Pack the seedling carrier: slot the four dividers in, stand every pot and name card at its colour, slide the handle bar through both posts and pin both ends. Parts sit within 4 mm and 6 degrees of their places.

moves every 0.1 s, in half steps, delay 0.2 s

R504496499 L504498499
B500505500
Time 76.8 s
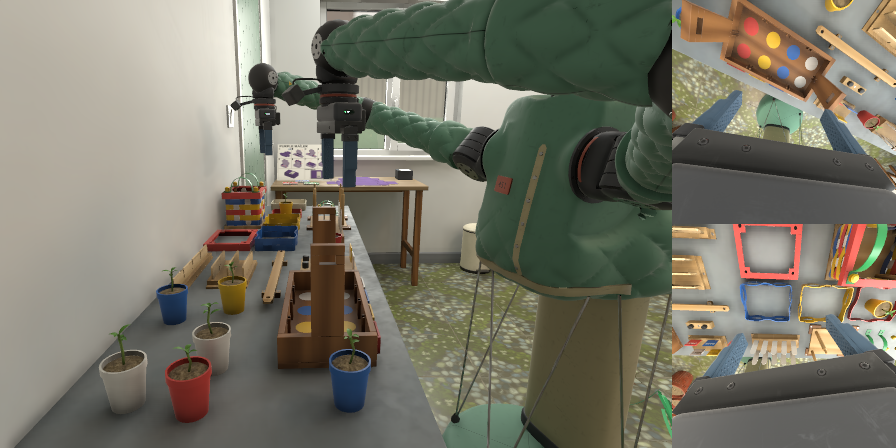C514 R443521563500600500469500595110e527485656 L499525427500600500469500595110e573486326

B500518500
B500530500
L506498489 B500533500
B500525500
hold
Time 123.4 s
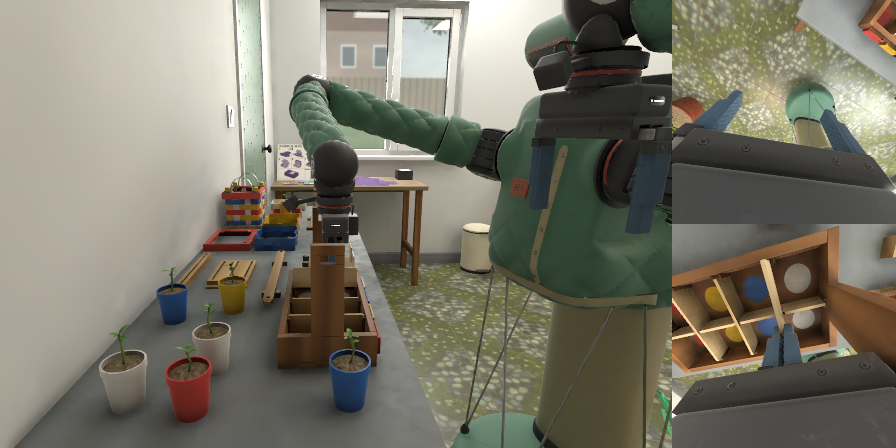C514 R498573435500600500494500600003e482477554 L565525356500600500469500595110e664508290

hold
R501508504
R501522504
R503528503
R501528501
R501522501
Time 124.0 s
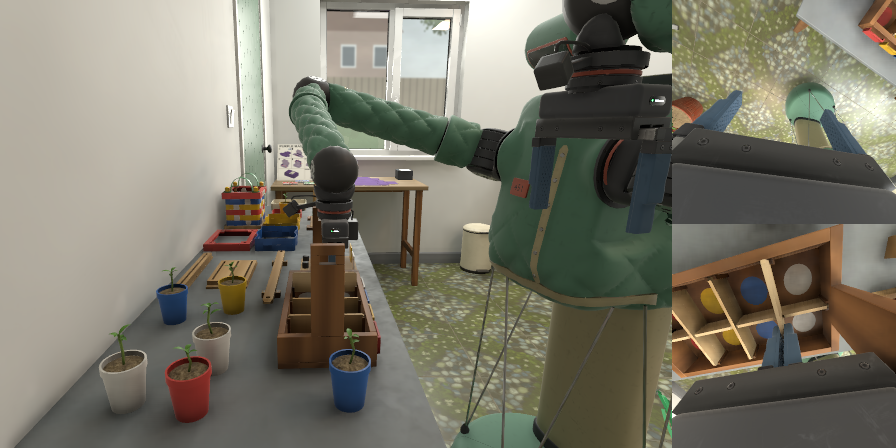C514 R498576436500600501494499600003e482479554 L565525356500600500469500595110e664508290

R501518501e494512492
R501510501e496508493
R501504501500500500512e497506492
hold
hold
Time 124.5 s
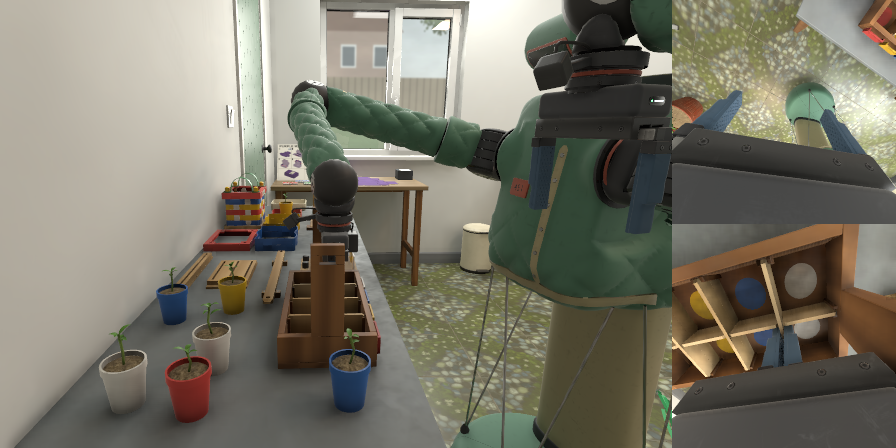C514 R498581435500600500494500600003e481482553 L565525356500600500469500595110e664508290

hold
hold
hold
hold
hold
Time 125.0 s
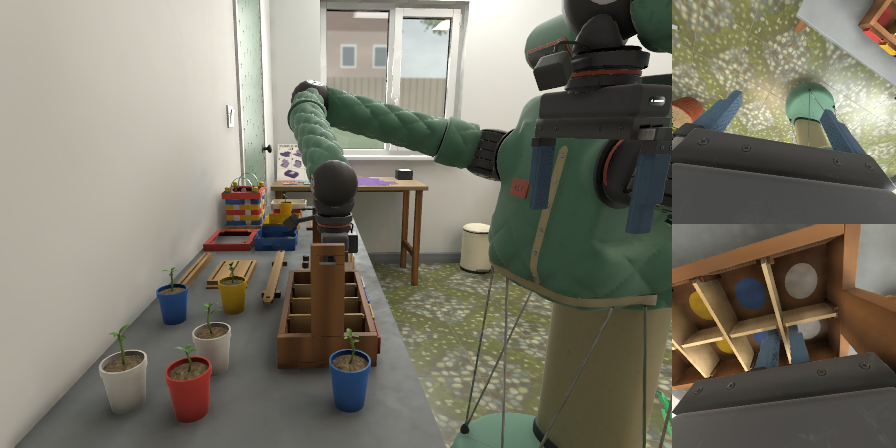C514 R498581435500600500494500600015e481482553 L565525356500600500469500595110e664508290

hold
hold
hold
hold
hold
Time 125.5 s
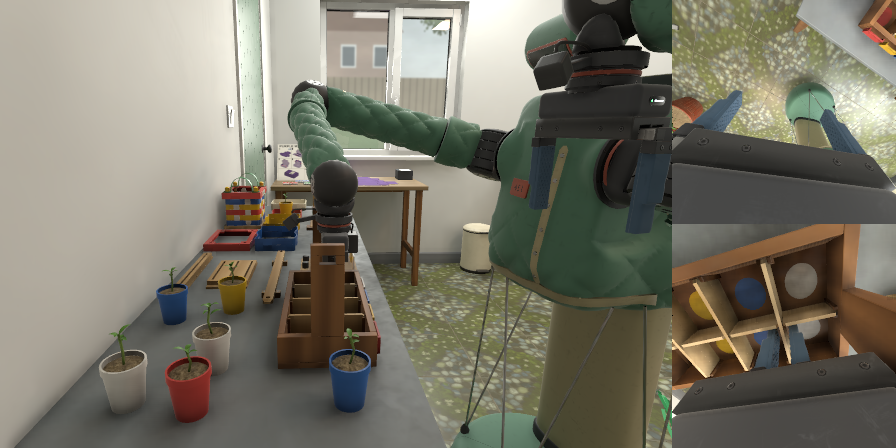C514 R498581435500600500494500600015e481482553 L565525356500600500469500595110e664508290

hold
hold
R501472504
R499448499499502501504
R487430479497510500500
R477432458497520497515e504478467
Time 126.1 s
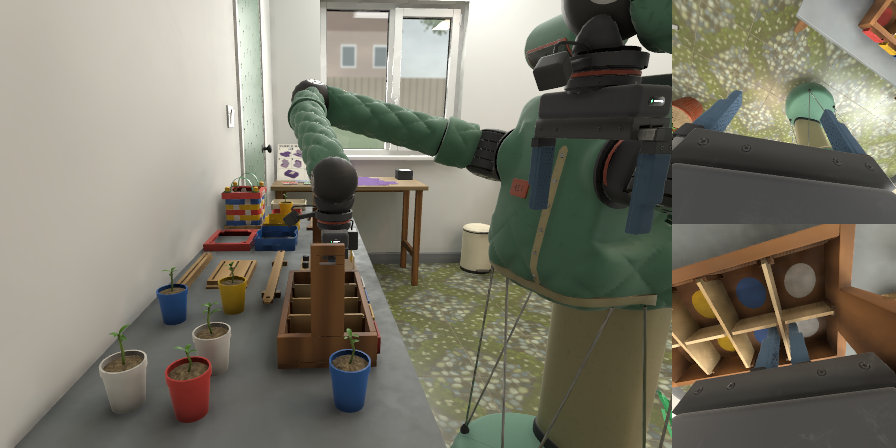C514 R498580435500600500494500600015e481481553 L565525356500600500469500595110e664508290

R470442445499528496500
R469462444499530496506
R466472441496534496500
R463474441496538496513
R461474434496540496500
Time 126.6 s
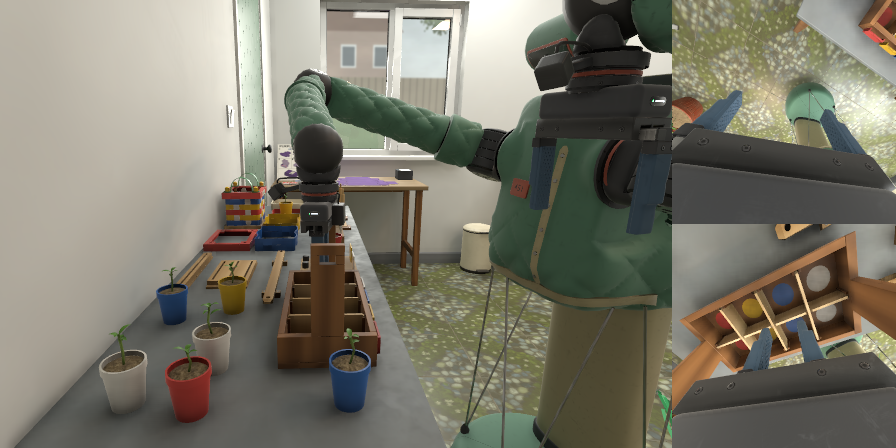C514 R491565423503600498515501599036e483475547 L565525356500600500469500595110e664508290

R459474425496540496506e500502426
R453476417497538497500e501504417
R449474410497540497506e502508409
R449478410496540496500e504516411
R447476408494540497506e507516408
